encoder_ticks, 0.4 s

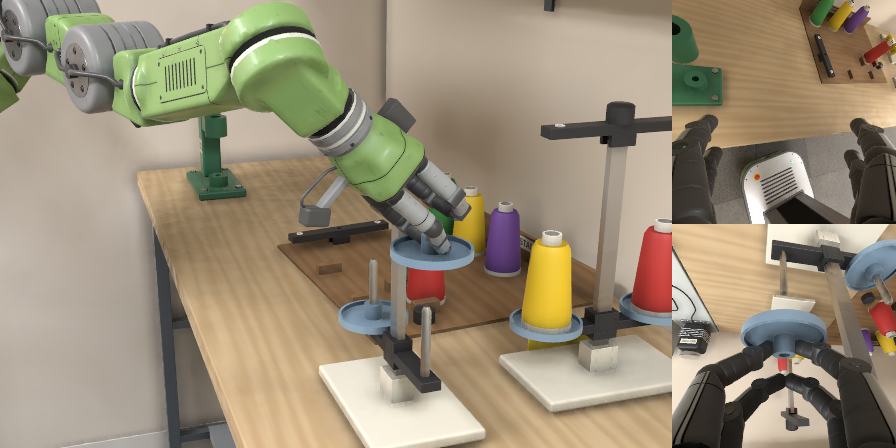R joints 79 33 37 34 82 -113 -126, 368 -750 243, 71 1 -70, -2 100 0, 16, tips 19 -15 147, 18 17 147, -18 7 144, -18 -5 143. L joints 39 -40 34 132 107 -150 123, 332 187 211, 45 -47 -75, -32 -88 35, 126, tips 18 74 147, 18 -74 147, -18 -74 147, -18 74 147. Torso joints 763. Base. Camera -117 -1440 516, 45 84 -31, 88 -47 -1
2944,2420,2469,2438,2979,757,618,16,19,-15,147,18,17,147,-18,7,144,-18,-5,143,2488,1590,2434,3555,3268,343,3451,126,18,74,147,18,-74,147,-18,-74,147,-18,74,147,763,0,0,2048

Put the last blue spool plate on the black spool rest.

2950,2402,2422,2449,2951,809,553,2,18,-3,142,20,-1,140,-18,0,141,-18,2,140,2488,1590,2434,3556,3267,343,3450,126,18,74,147,18,-74,147,-18,-74,147,-18,74,147,763,0,0,2048
